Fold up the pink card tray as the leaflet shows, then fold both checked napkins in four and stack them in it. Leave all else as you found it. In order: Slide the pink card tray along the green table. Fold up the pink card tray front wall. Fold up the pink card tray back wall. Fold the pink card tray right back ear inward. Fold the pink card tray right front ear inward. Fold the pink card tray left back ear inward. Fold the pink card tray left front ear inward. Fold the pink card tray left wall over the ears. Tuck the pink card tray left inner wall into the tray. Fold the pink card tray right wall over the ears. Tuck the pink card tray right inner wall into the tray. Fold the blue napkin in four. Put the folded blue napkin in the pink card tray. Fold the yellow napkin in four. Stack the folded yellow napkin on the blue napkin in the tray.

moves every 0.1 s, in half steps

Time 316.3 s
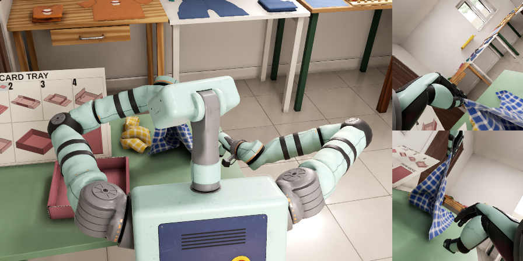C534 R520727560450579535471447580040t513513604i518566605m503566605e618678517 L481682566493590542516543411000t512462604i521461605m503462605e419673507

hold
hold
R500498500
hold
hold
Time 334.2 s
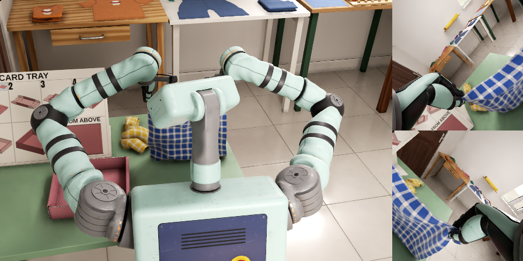C534 R525679564499600506483494598000t512531605i517541605m503539606e598664527 L470677555499600506517506402000t512462604i521461605m503462605e411663501

R503522481494500499500 L503522481496500499500
R503520477494500499500 L503520477496500499500
R505518475496500499500 L504518473494500499500
R504516473496500499500 L504516473494500499500
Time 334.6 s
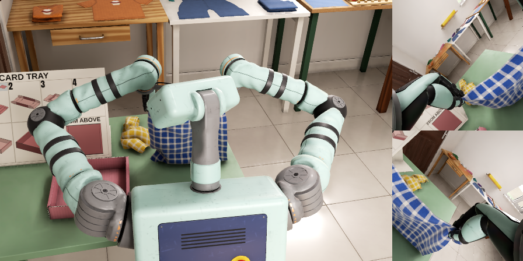C534 R526685560500600502483498599000t512531605i517541605m503539606e600665526 L470682550500600502517502402000t512461604i521461605m503462605e409664500

R504516471494500499500 L506516471494500499500
R504516469494500499500 L506516471494500499500
R506516471494500499500 L504516471494500499500
R506518473 L504518473494500499500
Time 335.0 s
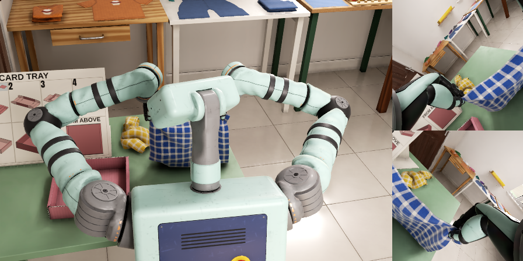C534 R527689554501600498483502599000t512531605i517541605m503539606e603665525 L471687544500600498517498402000t512461604i521461605m503462605e408663498

R504518473496500499500 L505518475e496514501
R503518475494500499500 L505518475496500499500e496514501
R505518475494500499500 L504518473494500499500e496512501
R505518475494500499500 L505518475494500499500e498508500
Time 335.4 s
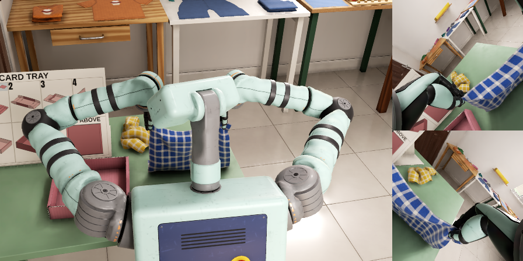C534 R528694548501600494483506598000t512531605i517541605m503539606e604666524 L472692539501600494517494402000t512461604i521461605m503462605e406665498

R505516475 L505518475
R505518475496500501500 L504516473496500501500
R504518473494500499500 L504518473494500499500
R504518473e502514502 L505518475494500499500
